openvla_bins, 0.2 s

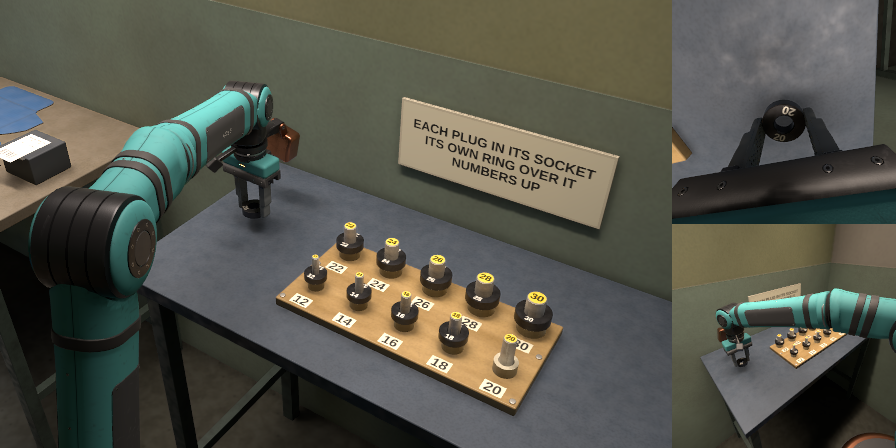R -166 -37 1432, 0 82 58, -81 -34 48, 48. Camera 830, 0 -82 -58

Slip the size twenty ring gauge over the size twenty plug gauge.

153 130 100 128 120 123 99
